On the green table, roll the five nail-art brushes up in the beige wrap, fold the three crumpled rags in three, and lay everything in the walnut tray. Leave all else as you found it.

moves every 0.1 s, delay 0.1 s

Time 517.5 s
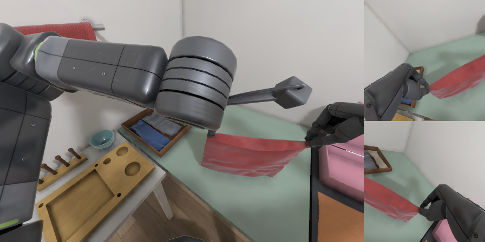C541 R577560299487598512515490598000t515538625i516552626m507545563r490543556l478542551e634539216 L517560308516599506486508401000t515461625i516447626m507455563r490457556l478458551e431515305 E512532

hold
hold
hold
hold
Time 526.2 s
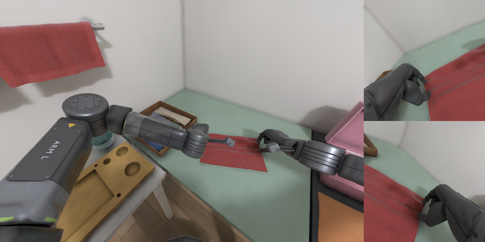C541 R582612334489595529514473595013t515527624i515567625m507544574r490540566l479539559e632553236 L523612343518596523486525404012t515472624i515433626m506457574r490459566l478460559e434550316 E512532

R499495499e500496500 L498496499l501501501
R498491498e500493500 L499491498
R498486497 L499485497
R498484495 L499483495
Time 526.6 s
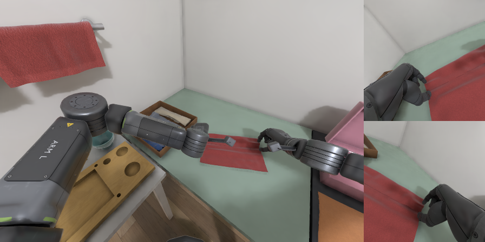C541 R582609334489595529514473595013t515527624i515567625m507544574r490540566l479539559e632551236 L522609343518596523486525404012t515473624i515433626m506457574r490459566l479461560e434548315 E512532

R498482493 L498482493
R498483490 L498484490
R498489492 L498490492
L499495496
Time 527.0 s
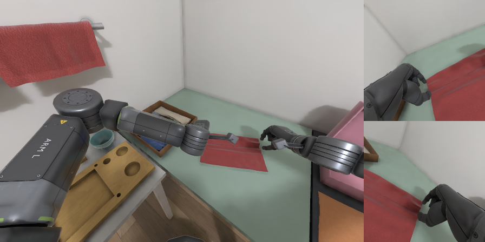C541 R582603331489595529514473595013t515527624i515567625m507544574r490540566l479539559e632550233 L522604340518596523486525404012t515473624i515433626m506457574r490459566l479461560e433545315 E512532

R499499499
hold
hold
R498502502502500500500 L501502502503500500500
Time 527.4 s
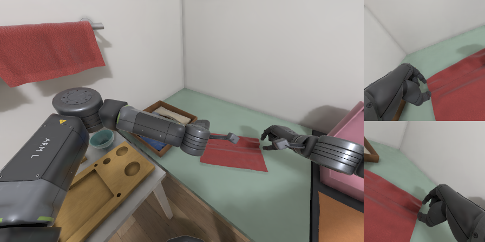C541 R582603331489595528514473595013t515527624i515567625m507544574r490540566l479539559e632550233 L522604340518596523486525404012t515473624i515433626m506457574r490459566l479461560e433545315 E512532

R497507506504500499500 L503506506504500500500
R497512511505500499500 L506511511505500499500e511507501
R496514515505500499500 L508513514505500499500
R497514516506500499500 L508513515506500499500
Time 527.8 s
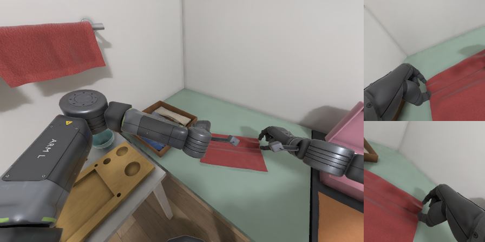C541 R581607334490594533514468594013t515527624i515567625m507544574r490540566l479539559e632552235 L524607344518594528486530406012t515473624i515433626m506457574r490459566l479461560e435547316 E512532

R497513515505500499500 L508512514505500499500
R498510513 L506510513
R499508512502500500500 L504509511
R500506509 L502508508
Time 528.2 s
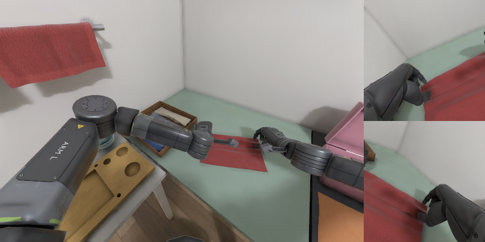C541 R580613341490592538514463592013t515527624i515567625m507544574r490540566l479539559e630556241 L527612350519593532487535407012t515473624i515433626m506457574r490459566l479461560e439552316 E512532

R500504507 L501506505
R499502505 L500504502
R500501503 L498503501
R500501501
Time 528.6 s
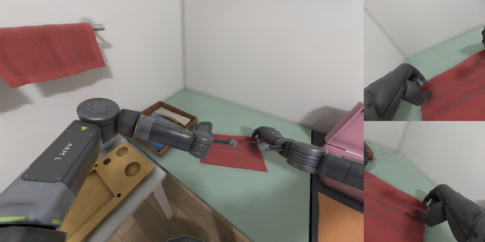C541 R581615344490592539514463592013t515527624i515567625m507544574r490540566l479539559e629557243 L528615352519593533486535407012t515473624i515433626m506457574r490459566l479461560e440554316 E512532

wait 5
L499500499t500501501
hold
hold
hold
R499499498t500498501 L499500499t499502500
R499499496 L499500497t499503500
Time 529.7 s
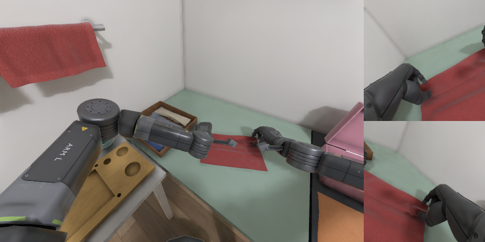C541 R581615344490592539514463592012t515528624i515567625m507544574r490540566l479539559e629557243 L528615352519593533487535407011t515471625i515433626m506457574r490459566l479461560e440554316 E512532

R498499494 L499500495e502498500
R498499493 L498500493e502498500
R498499492 L498499492
R498499491t500497500 L498499492t500504501
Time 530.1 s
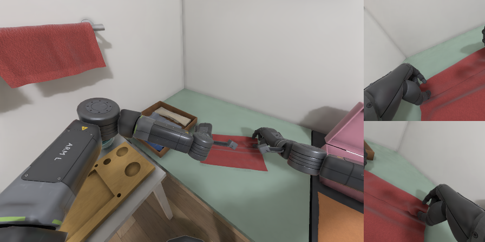C541 R581615341490592539514463592012t515528625i515567625m507544574r490540566l479539559e630558241 L527615349519593533487535407011t515471624i515433626m506457574r490459566l479461560e440554316 E512532

R497499492t499497500 L498499494t500505501
R498499493 L498500495
R499499495 L499500496
R499500496t500497500 L499500496t499505501
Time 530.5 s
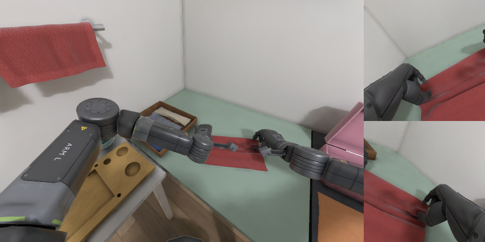C541 R580615339490592539514463592013t515527624i515567625m507544574r490540566l479539559e631558239 L527615348519593533487535407012t515472624i515433626m506457574r490459566l479461560e440554316 E512532

hold
L499500498
R499499499
Rt500497501
Lt499505500
R499500501499500500500 L499500500499500500500
R499501503496500500500 L500500502497500501500
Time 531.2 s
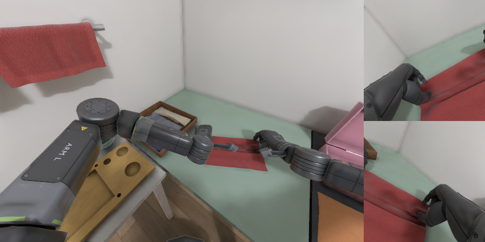C541 R580615338490592539514463592013t515527624i515567625m507544574r490540566l479539559e631558239 L527615347519593533487535407012t515472624i515433626m506457574r490459566l479461560e439554316 E512532

R499502505494500501500e497491510 L500500505495500501500
R500502507494500501500 L500501506494500501500
R501502509494500501500 L500501508494500501500t500503501
R500502509494500500500t499498501 L500501509495500501500
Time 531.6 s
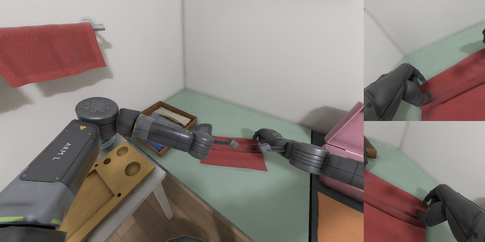C541 R580615340489594532514470594013t515527624i515567625m507544574r490540566l479539559e629554243 L528615349518595526486529405015t515475624i515433626m506457574r490459566l479461560e439553317 E512532

R501502510493500500500 L500501510495500500500t500501501
R501502509493500501500 L500502508494500500500e501496500
R501502509494500501500 L500502508494500501500t500499500
R500503507494500501500 L500502507495500501500t500499500
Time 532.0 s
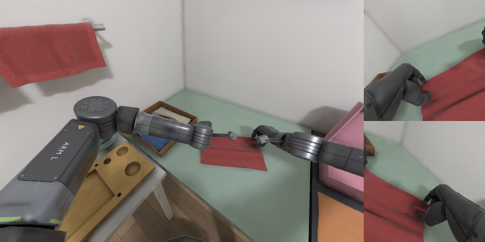C541 R581615344488597523514479597014t515526625i515567625m507544574r490540566l479539559e627551248 L528615352517597518486521403016t515476625i515433626m506457574r490459566l479461560e440551317 E512532

R500503506494500500500 L500501506495500501500t499498500
R500503505494500500500t499500500 L500501505494500500500t499498500
R500502503495500500500 L500501503495500500500t499498500
R500502501 Lt500498500
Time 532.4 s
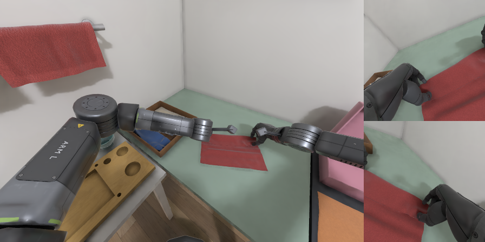C541 R581615346487598516514486598015t515525625i515567625m507544574r490540566l479539559e626549251 L528616353516598512486514402014t515475625i515433626m506457574r490459566l479461560e440551316 E512532

Rt499501499
Lt500498500
Rt499502499
Lt500499499
Rt500502500i500497500 Lt500495500i500504500
R500499499t500504500i500495500 Lt500494500i500506500
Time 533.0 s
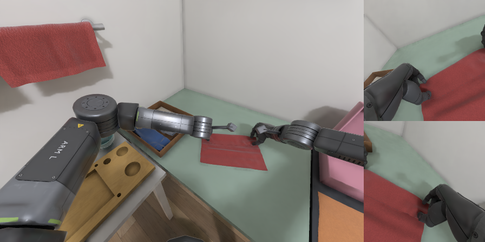C541 R581616345487598513514489598013t515527624i515567625m507544574r490540566l479539559e625548251 L528616353516598509486512402012t515472624i515434626m506457574r490459566l479461560e440551316 E512532

Ri500495500 L499499499t500495500i501507500
R499498499t500503500i501495500 Lt500494500i501507500
R498498498t500503500i501495500 L499499498t500495500i501507500
Rt500503500i501495500 L498498498t500495500i501507500
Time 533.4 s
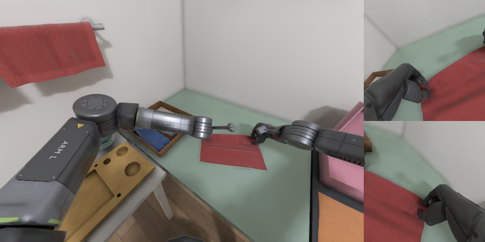C541 R581616345487598513514489598007t515531624i515561626m507544574r490540566l479539559e625548251 L528616353516598509486512402003t515466625i516440626m506457574r490459566l479461560e440551316 E512532

R499498498t500503500i500495500 Lt500494499i501507499
R499498498t499503500i500495500 L499499498t500494499i501508498
R499498498t500503500i501494500 L499499497t500494500i501507498
R499498498t500504500i501494499
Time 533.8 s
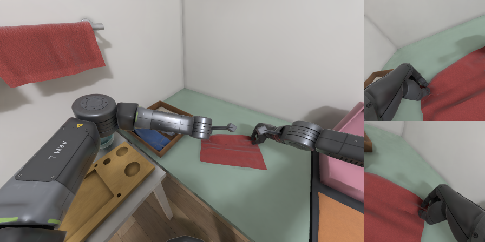C541 R581616344487598513514489598000t515534624i516555626m507544574r490540566l479539559e626548250 L528616353516598510486512402000t515462625i516446626m506457574r490459566l479461560e440551316 E512532

R499498498t500504500i501494498 Lt501495498
R499499498t500504500i501495498 L499499498t501490496i502512496m501500498r500500498l500499498
R499499498t500505500i500496499 Lt501486495i502516495m501500497r500500497l501500497
R499499497t500506500 L499499498l501500497
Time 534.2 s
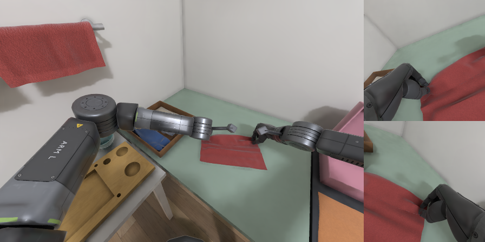C541 R581615344487598513514488598000t515536625i517551625m507544574r490540566l479539559e626548250 L528616352516598510486512402000t515462625i517447626m506457573r490459565l479461559e439551316 E512532

Rt500507500 L499499498m500500497r500500497l501500497
R498498498t500509499 Lm500500497r500500497
R498498498t501507498 L498499498m500500497r500500497l500500498
Rt501511496i502490497m500500498r500500498l500501499 L498499498m500500497r500500497l500500498
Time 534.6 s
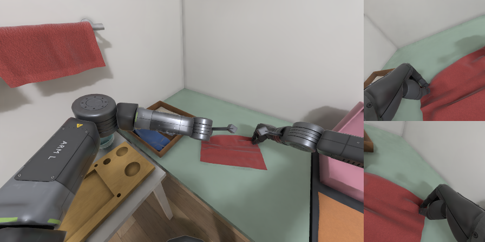C541 R581615343487598513514488598000t514538626i516552626m507544574r490540566l479539559e626548250 L528615351516598510486512402000t515463626i516448626m507457570r490460562l479461556e439551316 E512532

R499499497t502515495i503486495m500500497r500500497l501500497 L499499497m500500497l500500498
Rm500500497l501501497 Lm500500497r500499497l500499498
R499499497t501515495m500500497r500500497 Lm500500497l500499498
Rm500500497r500500497l501500498 L499499498r500499498
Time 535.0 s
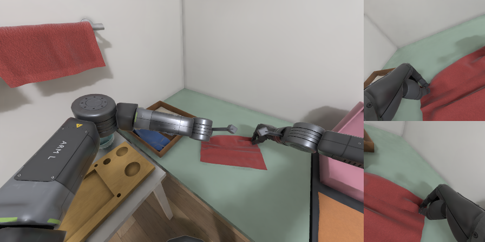C541 R580615343487598513514488598000t516539626i519552626m507544571r490540563l479540557e626548249 L528615351516598510486512402000t515463626i516448626m507457566r490459558l479460553e439551316 E512532

Rm500500497l500500498 Lm500499498l500499499
Rm500500497r500500497l500500498 Lr499499499
Rm500500497l500500498 Lm500499499l500499499
Rm500500497r500501497l500501498 Lm500499499
Rm500500497l500501498 Lr500499499
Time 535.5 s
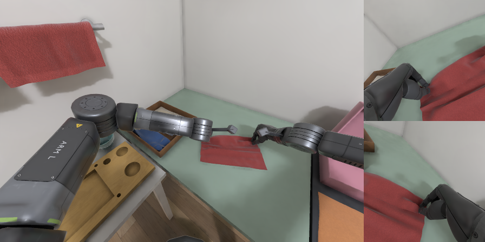C541 R580615342487598513514488598000t516539626i519552626m507544565r490541558l479540553e626548249 L528615351516598510486512402000t515463626i516448626m507455563r490458557l478459551e439551316 E512532

Rl500501498
Rm500501498r500501499 Lr500499499
Rl500501499
Rt500516494i500485494r499501499 L499498500t502483494i503515494
R499497499r499501499 L499496501i503516494
R499494500e499495501 L499493503t502482494
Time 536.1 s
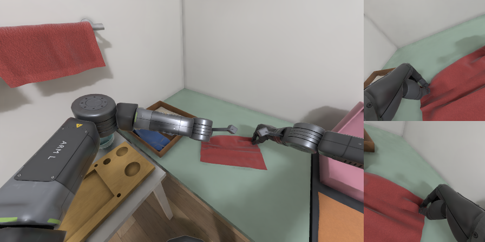C541 R580615342487598513514489598000t515539625i517551626m507545563r490542556l478542551e626548249 L528615351516598510486512402000t516463626i518449626m507455563r490457556l478459551e439550316 E512532

R499492501i503485494r500501499e499494501 L500491505t500481494i501516494
R499491502e499493501 L500489506
R499492502 L500489507
R500491502 L500489506
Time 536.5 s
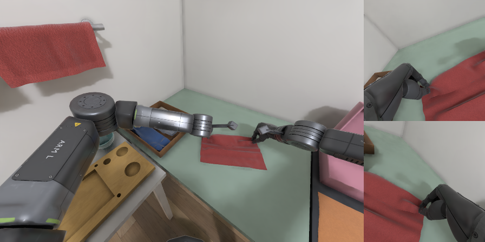C541 R581613343487598513514488598000t516539625i520551626m507545563r490543556l478542551e626547249 L528612353516598510486512402000t515463626i519449626m507455563r490457556l478459551e439549316 E512532

R499493501 L500491505
R499494500 L500493503
hold
hold
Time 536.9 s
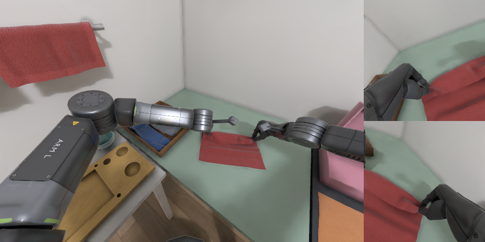C541 R581611344487598513514488598000t516540625i520551626m507545563r490543556l478542551e626545249 L528609355516598509486512402000t515463626i519449626m507455563r490457556l478459551e439548316 E512532

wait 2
R499496497 L498497497
R499494495499500500500 L497494495
R499493491 L497493492
R498495488499500501500 L497495489499500501500e498493499
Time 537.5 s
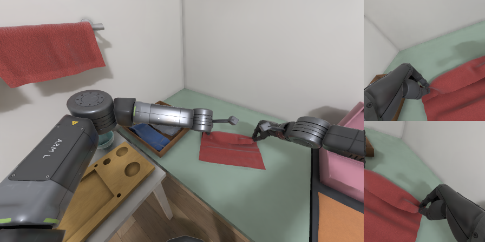C541 R580610342487598513514489598000t516540625i520551626m507545563r490543556l478542551e626545248 L528608354516598510486512402000t515463626i519449626m507455563r490457556l478459551e438547316 E512532

R497498485499501501500 L497499487
R497501485498500500500 L497502487
R497504487498500500500 L497505488499500500500
R498506491498500500500 L498506491
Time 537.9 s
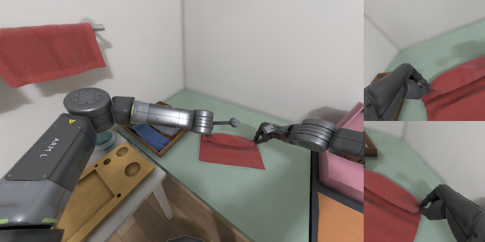C541 R580610337487598511515491599000t516540625i520551626m507545563r490543556l478542551e628545245 L527609350515598509486511402000t515463626i519449626m507455563r490457556l478459551e438546316 E512532

R498507495 L499507495
R499507498499500500500 L499508498499500500500
R499506501498500500500 L499507500
R500505504 L499506501
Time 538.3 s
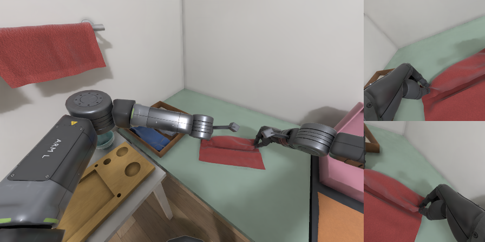C541 R580613336486599509515493599000t516540625i520551626m507545563r490543556l478542551e628546245 L527612348515599507486509401000t515463626i519449626m507455563r490457556l478459551e438548316 E512532

R500504505 L499505502
R500502505499500500500 L500504502499500500500
R499500503
R499499501
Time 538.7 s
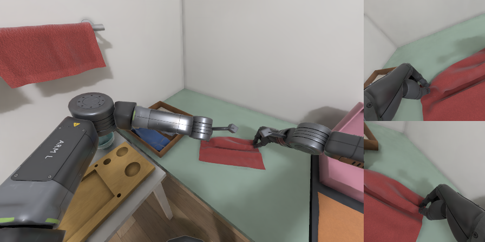C541 R580615338486599507515495599000t516540625i520551626m507545563r490543556l478542551e627546247 L527614349515599506486508401000t515463626i519449626m507455563r490457556l478459551e439550316 E512532

hold
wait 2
R500499501 L499499501
R500499502t500509496i498491496m500500502r500499502l500499501 L499499502t501488496i499508497m500501503r500501502l500501501
R500498503t499497498i496504499m500498507r500498506l501498503 L499499503t501500498i498495499m500502507r500501503l501502505
